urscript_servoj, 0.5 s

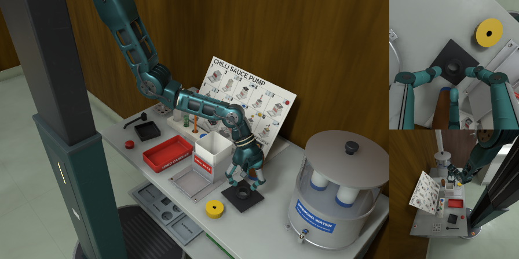R joints 62 16 66 -23 -47 -143, 262 -407 87, 1 0 -100, -2 100 0, 51, tips 0 -37 152, 28 16 151, -28 16 151. Torso joints 835. Base. Camera -382 -836 907, 54 56 -62, 72 -69 1
servoj([1.0837, 0.2775, 1.1484, -0.3957, -0.8233, -2.4942])
rq_move(168)
set_thumb([0.000, -0.037, 0.152])
set_index([0.028, 0.016, 0.151])
set_middle([-0.028, 0.016, 0.151])
set_torso([0.835])
set_base([0.000, 0.000, 0.0000])

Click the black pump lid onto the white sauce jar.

servoj([1.0791, 0.3415, 0.8837, -0.4965, -0.6431, -2.3578])
rq_move(151)
set_thumb([0.000, -0.039, 0.153])
set_index([0.033, 0.020, 0.153])
set_middle([-0.033, 0.020, 0.153])
